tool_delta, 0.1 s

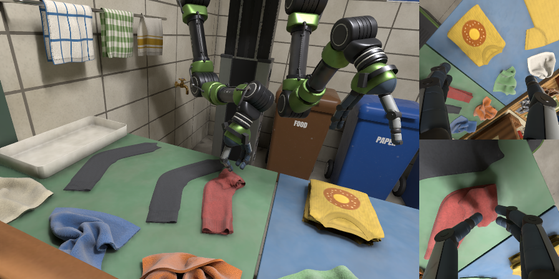R 120 405 672, 9 99 5, 84 -10 54, 22, tips 0 -20 145, 12 19 146, -12 19 147. L 387 192 523, 7 99 -16, 38 -17 -91, 126, tips 0 75 145, 12 -74 147, -12 -74 147. Base. Camera 1273, 4 43 90, 100 -8 0

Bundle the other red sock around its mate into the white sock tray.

R500516512523500500500t500500500i500500500m500500500 L500500500 B500500500
